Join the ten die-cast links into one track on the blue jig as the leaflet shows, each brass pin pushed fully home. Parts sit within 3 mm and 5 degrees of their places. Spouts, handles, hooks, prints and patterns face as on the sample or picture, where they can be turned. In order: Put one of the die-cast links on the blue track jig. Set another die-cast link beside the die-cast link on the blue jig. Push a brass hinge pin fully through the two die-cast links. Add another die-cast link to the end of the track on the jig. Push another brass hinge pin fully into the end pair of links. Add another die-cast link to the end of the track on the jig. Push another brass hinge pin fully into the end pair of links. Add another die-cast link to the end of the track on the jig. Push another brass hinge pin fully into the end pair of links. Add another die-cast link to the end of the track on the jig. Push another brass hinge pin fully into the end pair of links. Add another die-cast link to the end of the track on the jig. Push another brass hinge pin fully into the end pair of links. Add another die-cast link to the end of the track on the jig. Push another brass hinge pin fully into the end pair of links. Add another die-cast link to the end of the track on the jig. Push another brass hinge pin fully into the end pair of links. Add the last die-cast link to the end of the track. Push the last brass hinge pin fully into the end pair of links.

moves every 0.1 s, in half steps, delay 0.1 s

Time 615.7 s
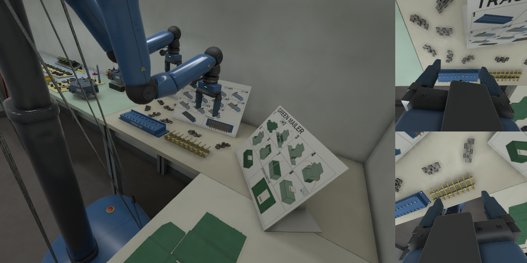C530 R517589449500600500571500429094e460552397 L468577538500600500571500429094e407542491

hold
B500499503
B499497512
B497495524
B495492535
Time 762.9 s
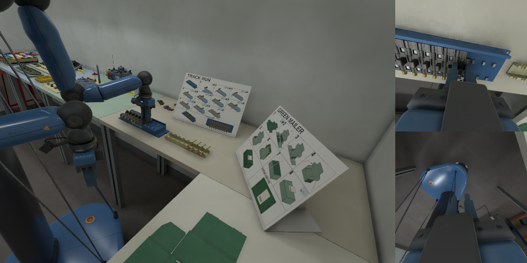C530 R427621361500600500545500411018e355567328 L438629490499600500583500445018e369584454

hold
L500482500
L500466500
L505458498501504498500
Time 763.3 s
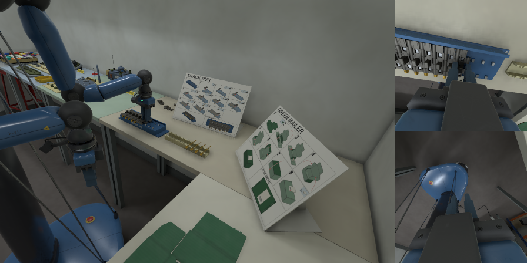C530 R427621361500600500545500411018e355567328 L438626490500600500583500445018e369584454

L510458491503514499500
L525472478507540498500
L540490466510564495500
L553498456514580497500
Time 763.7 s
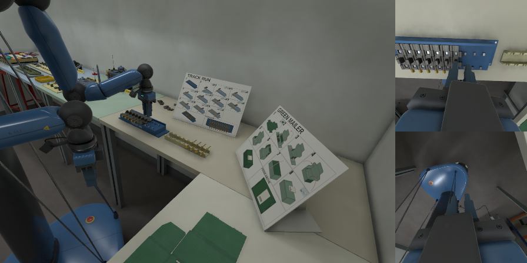C530 R427621361500600500545500411018e355567328 L442619486502600503569501428018e371583454

L559500450516588497500
L560500448519590501500
L559500450521590501500
L559498450522592504500
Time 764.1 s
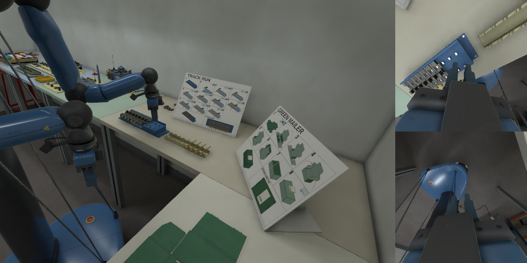C530 R427621361500600500545500411018e355567328 L455619475508599514510513401018e375583452

L558498449523590507500
L560498448524590509500
L560500448526590512500
L558498449527588514500
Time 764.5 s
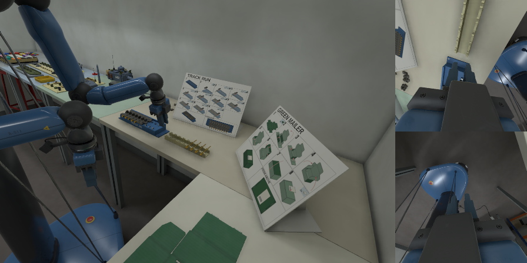C530 R427621361500600500545500411018e355567328 L468619464515596524444528422018e381581448

L558498449530588516500
L560498448532586518500
L560498448533584521500
L558504449534584523500
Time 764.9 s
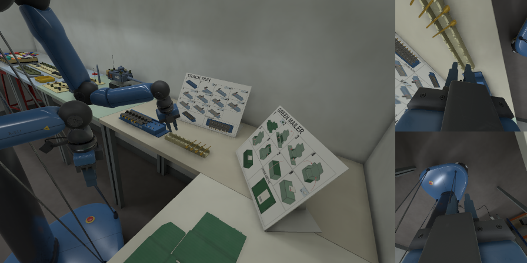C530 R427621361500600500545500411018e355567328 L482618452521592534406529482018e390578443

L558514449536582524500
L554530454532574523500
L544542461528562521500
L526540476518538515500
